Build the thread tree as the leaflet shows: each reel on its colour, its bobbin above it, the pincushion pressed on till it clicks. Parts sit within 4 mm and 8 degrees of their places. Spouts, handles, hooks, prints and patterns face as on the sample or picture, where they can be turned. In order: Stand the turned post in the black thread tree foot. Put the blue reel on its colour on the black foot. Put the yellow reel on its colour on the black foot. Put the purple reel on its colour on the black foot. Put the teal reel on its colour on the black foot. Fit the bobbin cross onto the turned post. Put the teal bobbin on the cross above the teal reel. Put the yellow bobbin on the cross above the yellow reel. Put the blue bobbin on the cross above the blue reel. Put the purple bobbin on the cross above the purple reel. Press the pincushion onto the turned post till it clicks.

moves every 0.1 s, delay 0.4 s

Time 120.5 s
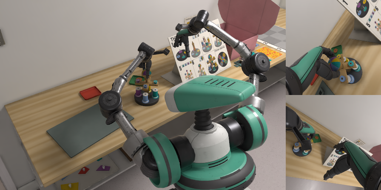C537 R548658555499600500457500590096t515488623i521606624m504606625r487607622l472604602e628657516 L503696559500600500512500401049t515486624i524422625m506422625r490457556l478458551e466673464

L500505499
L500505499
L500505499
L500505499
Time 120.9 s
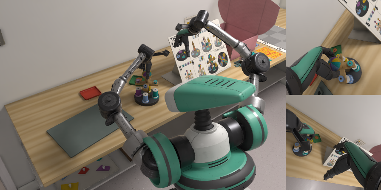C537 R548658555499600500457500590096t515488623i521606624m504606625r487607622l472604602e628657516 L503698559501600500512500401049t515486624i524422625m506422625r490457556l478458551e465674464

L500504499
L501503499
hold
hold
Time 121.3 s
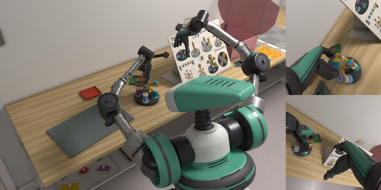C537 R548658555499600500457500590096t515488623i521606624m504606625r487607622l472604602e628657516 L503700559501600500512500401049t515486624i524422625m507422625r490457556l478458551e464676464

hold
L500504500t502477496i499512499m499510498
L500506500
L500508500
L500510500
L500510500
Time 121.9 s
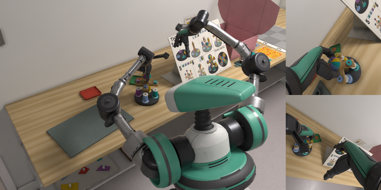C537 R548658554499600500457500590096t515488623i521606624m504606625r487607622l472604602e628657516 L503701559501600500512500401049t515485624i524422625m507422625r490457556l478458551e464676464

hold
hold
L500505501
L500501500t502483498i499509499m500508499
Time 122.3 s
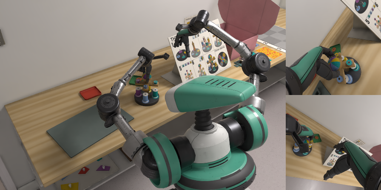C537 R548658554499600500457500590096t515488623i521606624m504606625r487607622l472604602e628657516 L503701559501600501512501401049t515485624i524422625m506422625r490457556l478458551e463677464

L500501500t501494500i500503500m500503500
L500501500499500500500t500501500i500499500m500499500
Lt500501500
Lt500501500i500498500m500498500
Lt500502500i500498500m500498500
